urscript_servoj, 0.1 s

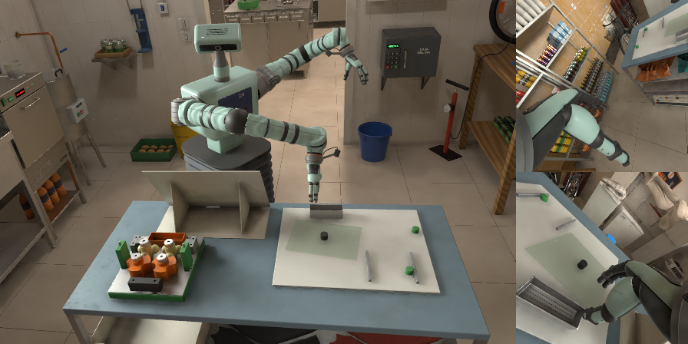R joints 102 22 -104 63 -132 104 -89, 590 -86 117, 1 1 -100, 48 -88 0, 48, tips 13 9 105, 20 70 105, 5 70 105. L joints -30 92 62 111 123 -95 46, 360 473 329, 0 0 -100, -100 0 0, 81, tips 13 10 103, 18 -89 104, 3 -89 105. Torso joints 300. Base. Camera 1388 -1046 1003, -64 56 -53, 69 71 -9
servoj([1.7816, 0.3847, -1.8158, 1.0984, -2.3068, 1.8189, -1.5504]) # right
rq_move(103) # right
set_thumb([0.013, 0.009, 0.105]) # right
set_index([0.020, 0.070, 0.105]) # right
set_middle([0.005, 0.070, 0.105]) # right
servoj([-0.5247, 1.6068, 1.0763, 1.9437, 2.1496, -1.6589, 0.8027]) # left
rq_move(0) # left
set_thumb([0.013, 0.010, 0.103]) # left
set_index([0.018, -0.089, 0.104]) # left
set_middle([0.003, -0.089, 0.105]) # left
set_torso([0.300])
set_base([0.000, 0.000, 0.0000])

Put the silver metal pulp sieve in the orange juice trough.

servoj([1.7732, 0.3482, -1.8096, 1.0792, -2.3154, 1.7653, -1.5838]) # right
rq_move(102) # right
set_index([0.020, 0.069, 0.105]) # right
set_base([0.000, 0.000, 0.0001])
